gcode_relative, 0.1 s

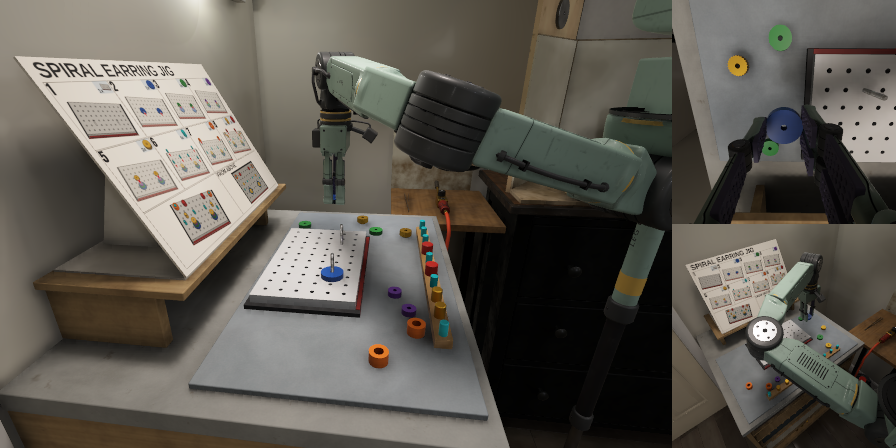R 715 -172 104, 1 -1 -100, -1 100 -1, 34. Base. Camera 601 588 345, 14 -91 -38, -99 -14 -1

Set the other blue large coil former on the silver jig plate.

G91 G1 X-5.6 Y21.9 Z1.0 A0.0 B0.0 C0.0 S0.0
